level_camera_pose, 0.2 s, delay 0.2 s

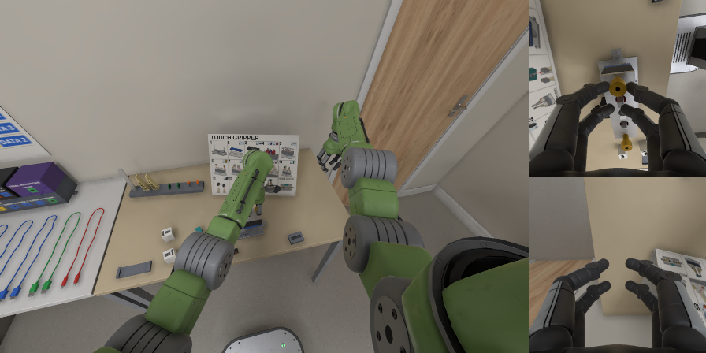R 279 612 622, 0 100 1, -98 1 -21, 22, tips 18 -19 146, 18 19 147, -18 19 146, -18 -19 146. L -45 680 445, -9 100 -1, 7 0 -100, 21, tips 18 18 148, 18 -19 148, -18 -12 147, -18 12 147. Base. Camera 813, 0 74 67, 100 0 0
R570653405500600501402501479022t500500500i500500500m500500500r500500500 L489670361491600499507500400021t500500500i500500500m500500500r500500500 B500500500

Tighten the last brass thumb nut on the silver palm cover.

R570653405501600501402501479022i500501500 L489670361491600499506500400002t500468484i500538478m500532480r500467480
